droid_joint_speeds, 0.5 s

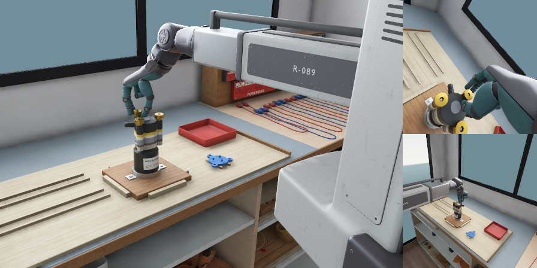R joints -25 89 116 12 -55 -21, 656 339 198, -2 -1 -100, 74 68 -2, 26, tips 15 28 122, 24 68 123, 6 69 123, -8 29 69, -17 31 61. Torso joints 710. Base. Camera -399 533 572, 87 -31 -38, -32 -95 3

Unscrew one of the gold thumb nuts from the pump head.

[-0.36, 0.00, 0.075, -1.47, -0.70, 2.86, 0.71, 0.000, -0.003, 0.001, 0.000, 0.002, 0.000, 0.000, 0.000, 0.000, 0.000, 0.002, 0.007, -0.001, 0.002, 0.003, 0.000, 0.000, 0.000, 0.000]
